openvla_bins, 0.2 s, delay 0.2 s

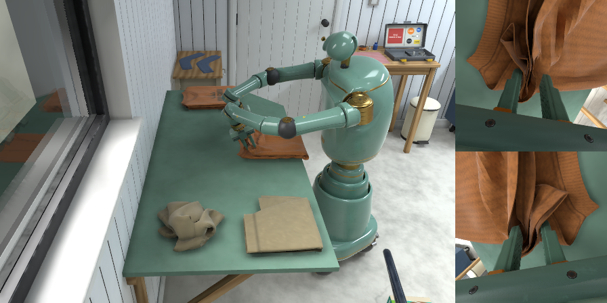R 108 -119 1975, 45 73 51, -89 40 22, 25. L 112 -27 1830, 45 73 51, 89 -39 -23, 25. Base. Camera 1039, 0 -83 -55

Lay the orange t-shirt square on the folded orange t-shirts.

127 121 122 128 122 137 42 127 119 123 126 121 138 46 128 128 128
